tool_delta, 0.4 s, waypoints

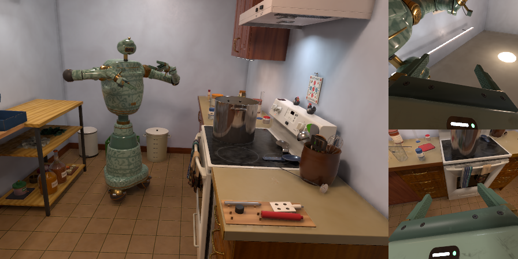R -445 331 1988, 87 47 -13, -4 -19 -98, 110. L -339 166 2306, -73 -26 -64, 68 -39 -62, 110. Base. Camera 597, 2 30 95, 100 -6 0

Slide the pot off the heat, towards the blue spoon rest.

R500500500500500500500 L569445487555555567500
